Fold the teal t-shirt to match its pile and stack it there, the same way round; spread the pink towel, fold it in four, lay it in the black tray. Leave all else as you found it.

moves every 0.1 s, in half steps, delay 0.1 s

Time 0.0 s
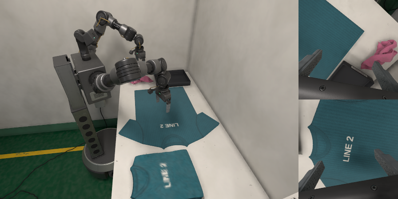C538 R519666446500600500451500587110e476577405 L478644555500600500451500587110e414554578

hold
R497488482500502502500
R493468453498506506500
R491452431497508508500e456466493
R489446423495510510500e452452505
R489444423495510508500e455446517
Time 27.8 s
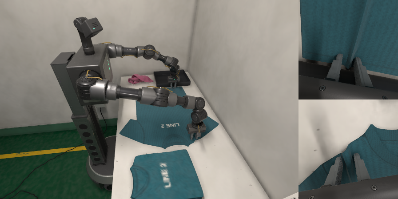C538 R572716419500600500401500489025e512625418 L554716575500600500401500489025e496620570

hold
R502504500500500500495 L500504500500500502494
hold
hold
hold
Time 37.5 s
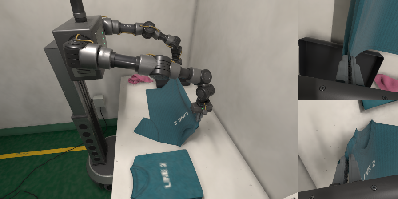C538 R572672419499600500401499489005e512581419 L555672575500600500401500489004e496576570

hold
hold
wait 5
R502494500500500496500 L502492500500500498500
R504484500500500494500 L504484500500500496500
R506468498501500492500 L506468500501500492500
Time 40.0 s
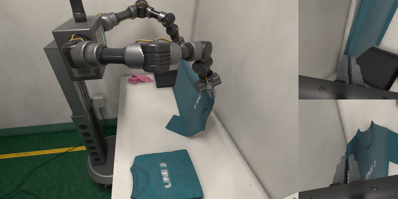C538 R585623419547588504412547490005e505550380 L568623575546589505412546490004e484541596

R526432500503500480500 L526430502501500480500
R524430502501500480500e489470487 L524430502501500480500
R524432502501500480500e487468487 L524430502501500480500
R524430502501500480500e487472487 L524432502503500480500
R524432500503500480500 L524432502503500480500
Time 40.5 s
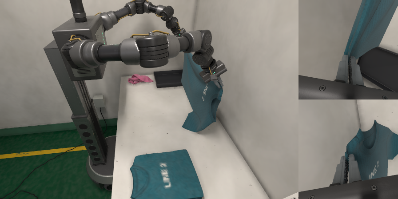C538 R592606419561579506421561491005e502544377 L575606576560580506421560491004e480535599

R524430500503500480500 L526430502503500480500
R526430498501500480500 L526430500501500480500
R524430500501500480500 L524430502501500480500
R520438501501500482500 L520438501503500482500
R516448503501500484500 L516448503503500484500
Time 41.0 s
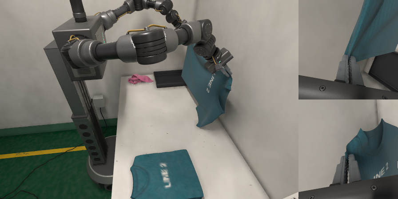C538 R598590419573568508432573492005e500540374 L581590576572569508432573492004e477530600

R512460501501500488500 L512462501501500488500
R508476501501500492500 L510476501501500492500
R504488498 L506488498
R502496500
hold
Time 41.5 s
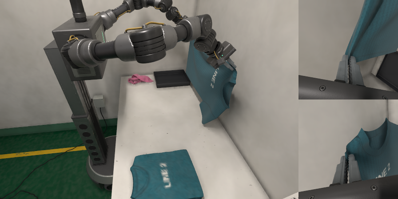C538 R600584419577564508437577492005e500538374 L583584576576564508436576493004e477528600

L498498502
hold
hold
hold
R498498500
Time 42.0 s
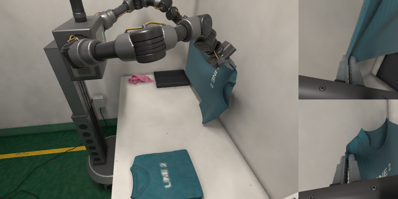C538 R600584420577564508437577492005e500538374 L583584576576564508436576493004e476528600

hold
hold
hold
hold
hold
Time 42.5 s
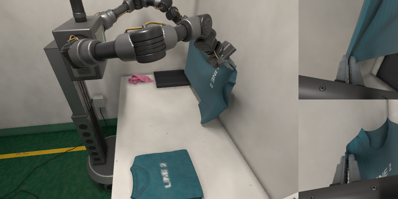C538 R600584420577564508437577492005e500538374 L583584576576564508436576493004e476528600

hold
hold
hold
hold
hold
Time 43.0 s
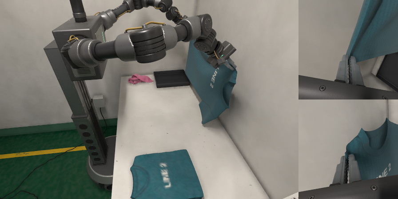C538 R600584420577564508437577492005e500538374 L583584576576564508436576493004e476528600

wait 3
R496502500 L494502500
R490504499500500502500 L490504499
R480508499 L482506499500500502500
R474510496500500504500 L474508498500498504500
R464514496500500506500 L464514496500498506500
R458518493499500508500e489494483 L458518495499500508500
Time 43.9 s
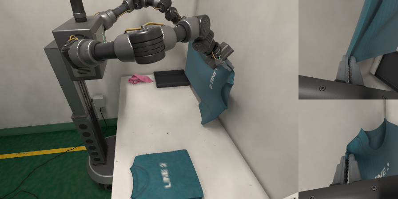C538 R596586419575565508435576492005e498539371 L579586576575566508435575492004e475528602

R452522495499500508500 L452524495499500508500
R452526495499500508500 L450526495499500508500
R452530495499500508500 L450532495499500508500
R452534493499500510500 L452534495499500510500
R454538493499500510500 L454538495497500510500
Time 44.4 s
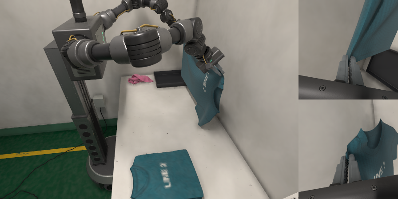C538 R584592418571570508430571492005e495540366 L567592574570571508430571492004e471529606

R456540495499500508500 L456538495497500508500e491504511
R456542495499500508500 L456540495499500508500
R454540495497500508500 L456540495499500508500
R454540495497500508500 L454542495499500508500
R456540493499500508500e493506487 L456542495499500508500
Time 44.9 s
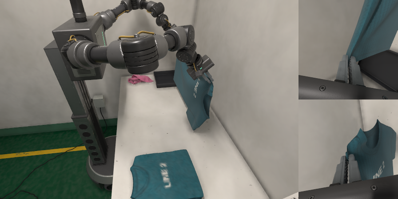C538 R573602417566575507425566491005e493543362 L557602573565576507425565491004e469531609

R456542495499500508500 L456540495499500508500
R456542495499500508500 L456540497499500508500
R456542493499500508500 L456542497499500508500
R456540493499500508500 L456542495499500508500
R456540495499500508500 L456542495499500508500
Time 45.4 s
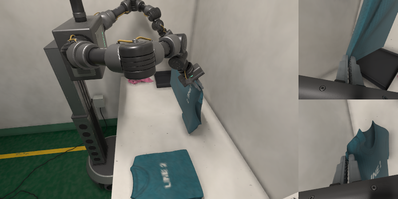C538 R563613415561579506421561491005e491546358 L546613572560580507421560491004e469534612

R456540495499500508500 L456540495499500508500
R456542495499500508500 L454542495499500508500
R456542495497500508500 L454540495497500508500
R456540495497500508500 L456540495497500508500
R456540495499500508500 L456540495499500508500
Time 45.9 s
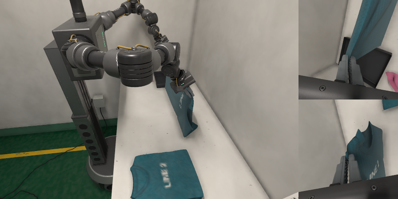C538 R552623414555583506417556490005e490550356 L535623570555583506417555491004e468538614

R456540495499500508500 L456542495499500508500e504510498
R456542493499500508500e496514494 L456540495499500508500
R456542495499500508500e498512496 L456540495499500508500
R456540495499500508500e498512496 L456540495499500508500
R454542495499500508500 L454542495499500508500
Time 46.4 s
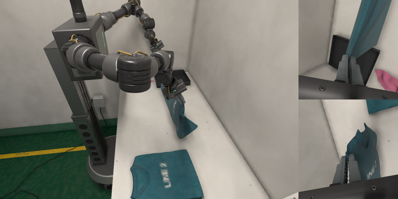C538 R541633413550587505414550490005e489554354 L524633569549587505414550490004e469542615

R456540495500500506500 L456540495499500508500e502534506
R458538495500500506500 L456538495499500508500e499542510
R462534495499500508500 L462534495500500506500
R468528496 L468528498500500506500
R474524496500500504500 L474524498
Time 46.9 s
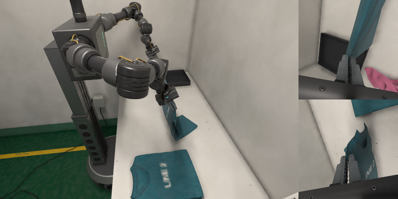C538 R531643412544589505411545490005e488558353 L514642568544590505411545490004e469550616

R480518497498500504500 L480518499500500504500
R488512497 L486512497
R494506500
L498502500
hold
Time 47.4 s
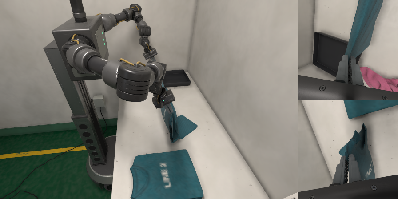C538 R528646411543590504410543490005e488560353 L511646568542591505410543490004e469551616

hold
hold
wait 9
R496502500 L496502500
R490506499 L490506499500500502500
R484512497500500502500 L484514499
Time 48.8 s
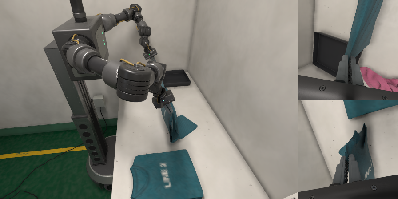C538 R527647411543590504410543490005e488560353 L510646568542591505410542490004e469552616

R478518497 L478518499
R470526496500500502500 L470526498500500502500
R464532498500500502500 L464530496
R460536495 L460536495500500502500
R458536495500500502500 L456538495500500504500
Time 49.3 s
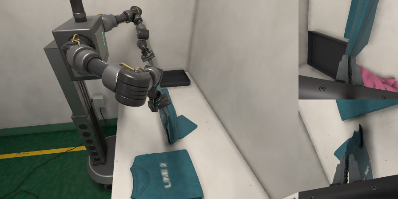C538 R520653411541591504410541490005e487565351 L503653567541591504409541490004e469557617

R456538493500500504500 L454540495e493550510
R456538495 L456538495
R454540495500500502500 L456538497500500502500
R454540495500500502500e492524495 L456538495498500504500
R456540495500500504500e492526495 L456538495
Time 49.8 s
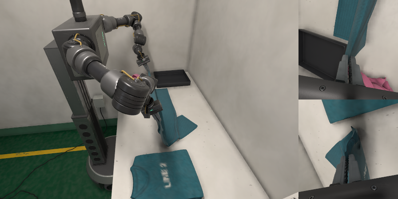C538 R509663409539592504409539490005e484572350 L492663566538592504408538490004e468568618

R456538495e489530491 L456540495
R456540495e485532491 L454540495500500502500
R456538493500500502500 L454540495500500504500
R456540493500500504500 L454538495
R456538495 L456538495500500504500
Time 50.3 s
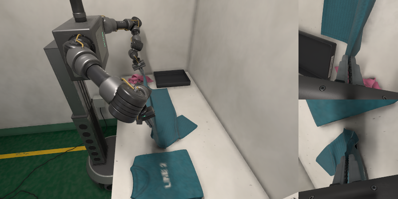C538 R498673408537593504408537489005e481579348 L481673564536593504407536490004e465578619

R456538495500500502500 L456538495
R456538495500500502500 L456540495500500502500
R456540495 L456540495500500502500
R458540495500500502500 L458540495
R458542495 L458540495500500502500
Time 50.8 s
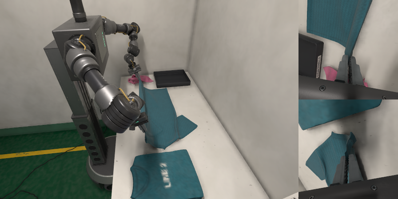C538 R488683407535594503407535489005e474588345 L471683563534594504407534490004e459589620

R460540495500500502500 L460540495500500502500
R460542495500500502500 L460542495e449540517
R462540495 L460542493498500502500
R460542495502500502500 L460542493
R462542495 L462540495498500502500
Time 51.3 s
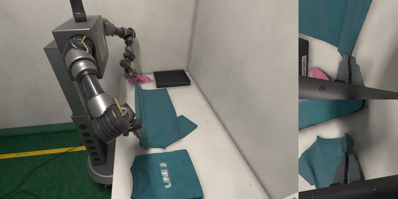C538 R478694406533594503406533489005e464596342 L461693562532595504406533489004e447599623

R462542495 L462540495
R462542495500500500500 L462540495
R462542495e482532505 L464540496
R462542495500500502500e485532509 L464542496500500500500
R464540496e483530509 L466540494e511528479
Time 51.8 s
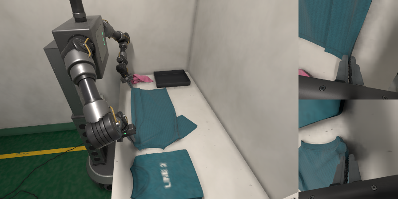C538 R469704405532595503406532489005e458604342 L451704561531595504406532489004e435609624

R466536496 L466536494500500502500e546518467
R470532496 L474530496e554514466
R478526497 L478526499e538514471
R484518499 L484518499e521512479
R488510499 L486512499e511508489
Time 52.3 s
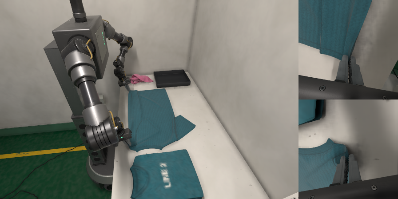C538 R462712404532595503406532490005e455610344 L445711560531595504406531489004e444613617

R492506499500500502500
hold
R502500500
hold
hold
